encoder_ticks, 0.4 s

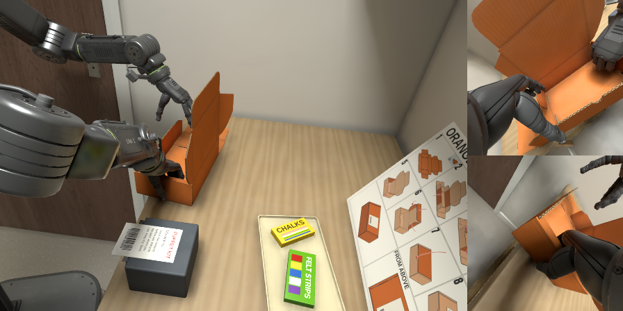R joints 73 26 -117 91 45 -33 21, 485 -47 870, 14 -24 -96, 39 91 -17, 4, tips 14 31 103, 18 48 105, 4 47 103, -10 46 101, -23 50 91. L joints 26 35 -36 101 42 -64 13, 528 147 957, -6 -11 -99, -90 43 0, 81, tips 13 10 103, 17 -89 104, 3 -90 105, -11 -90 102, -23 -88 86. Torso joints 863. Base. Camera 482 -645 1442, 21 77 -60, 97 -21 7
2877,2344,718,3084,2557,1670,2290,4,14,31,103,18,48,105,4,47,103,-10,46,101,-23,50,91,2342,2443,1643,3193,2527,1324,2192,81,13,10,103,17,-89,104,3,-90,105,-11,-90,102,-23,-88,86,863,0,0,2048

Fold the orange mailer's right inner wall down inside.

2892,2404,691,3131,2562,1700,2246,0,12,55,91,17,35,99,4,40,99,-10,44,100,-23,50,91,2327,2419,1566,3261,2457,1390,2095,81,13,9,103,17,-89,104,3,-90,105,-10,-90,102,-24,-89,85,863,0,0,2048
